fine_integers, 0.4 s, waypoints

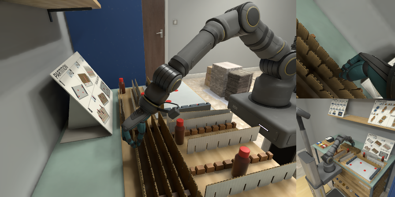R 644 126 65, 0 0 -100, 100 5 0, 0, tips 13 32 105, 18 44 105, 4 43 105. Base. Camera 662 514 402, -15 -89 -44, -98 19 -5
64368,12627,6510,21594,22808,-52,0,1338,3248,10503,1844,4383,10522,427,4347,10462,0,0,0

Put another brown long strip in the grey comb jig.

64317,12642,6898,21607,22806,35,0,1338,4648,9904,1727,3598,10109,424,3954,10158,36,39,0
